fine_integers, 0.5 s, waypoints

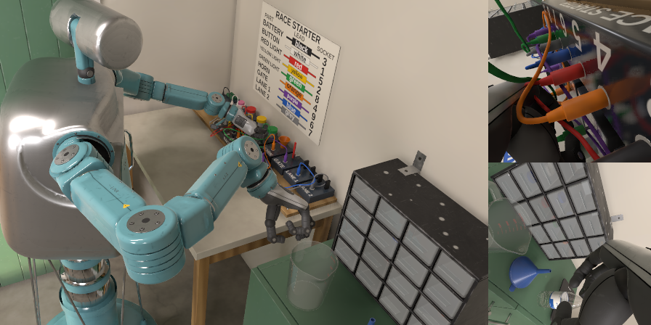R 477 -370 296, 4 -50 -87, 100 9 0, 12, tips 17 28 107, 17 66 108, 7 43 74. L 641 427 67, 84 27 -47, -32 95 -4, 1, tips 17 -35 106, 18 -56 109, 7 -45 62. Base. Camera 174 -1029 994, 22 79 -58, 98 -20 9
47696,-37022,29615,18276,20049,-4932,1200,1719,2776,10657,1727,6647,10781,662,4307,7367,64113,42732,6689,-3581,20335,1629,54,1674,-3488,10615,1846,-5579,10858,669,-4506,6247,0,0,0

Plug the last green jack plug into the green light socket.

47739,-36993,29617,18274,20049,-4937,1204,1714,2768,10657,1710,6709,10808,661,4309,7380,64023,42631,5824,-3455,20346,1556,0,1926,-5039,9765,2147,-4080,9858,669,-4509,6239,0,-1,0
